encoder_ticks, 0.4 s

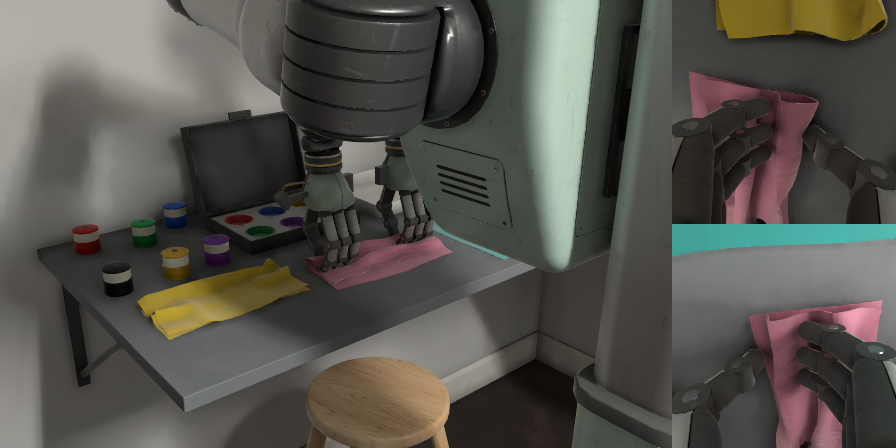R joints 104 37 -124 103 -63 7 -25, 502 -223 19, -5 0 -100, -100 2 5, 25, tips 0 -25 145, 23 20 147, 0 18 147, -23 18 147. L joints 101 -5 -121 81 -59 19 -4, 506 -58 19, -5 -1 -100, 100 -1 -5, 25, tips 0 25 145, 23 -21 146, 0 -18 147, -23 -18 147. Torso joints 689. Base. Camera -349 582 479, 74 -57 -35, -61 -79 -1
3227,2468,633,3223,1328,2130,1763,25,0,-25,145,23,20,147,0,18,147,-23,18,147,3197,1994,666,2967,1373,2260,2003,25,0,25,145,23,-21,146,0,-18,147,-23,-18,147,689,0,0,2048

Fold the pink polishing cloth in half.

3223,2465,632,3214,1328,2136,1759,11,0,-18,145,23,12,147,0,10,147,-23,10,147,3194,1992,664,2959,1374,2267,1997,2,0,19,145,23,-14,147,0,-10,147,-23,-10,147,688,0,0,2048
